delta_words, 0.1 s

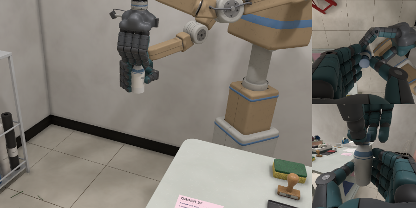R -47 480 1166, -1 0 -100, -100 1 1, 42, tips 0 -38 180, 43 30 183, 14 30 183, -14 30 183, -43 30 183. L -47 386 1153, 0 100 0, 34 -1 94, 19, tips 0 28 180, 43 -17 184, 14 -17 184, -14 -17 184, -43 -17 184. Camera 638, 2 45 89, 100 -5 0

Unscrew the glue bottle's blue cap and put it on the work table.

R right 0 close 15t500524493i500487496m500488496r500488497l500488497 L up 1 away 1 ccw 26 close 15t500476490i500511495m500513495r500513495l500511495
